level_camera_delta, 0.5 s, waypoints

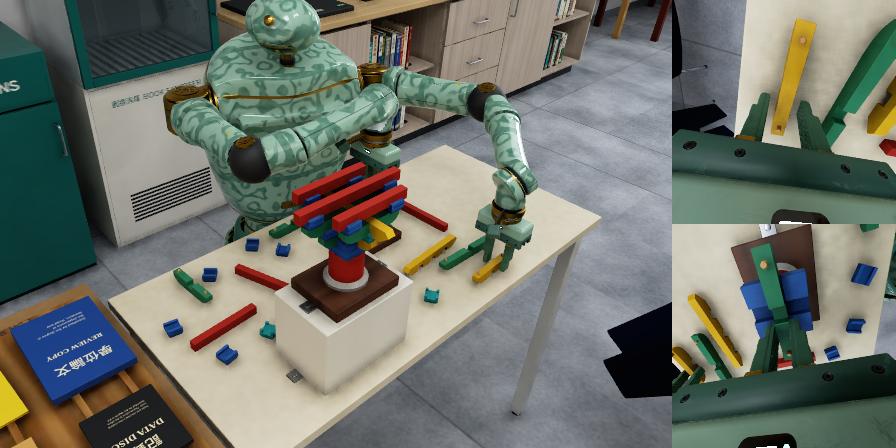R 106 708 1156, 0 100 0, -67 0 74, 15. L 386 817 1043, 1 100 1, -70 0 71, 34. Base. Camera 1642, 2 57 82, 100 -3 0

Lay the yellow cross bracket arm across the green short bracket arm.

R500496499499500501511 L500495499500501500466 B500500499
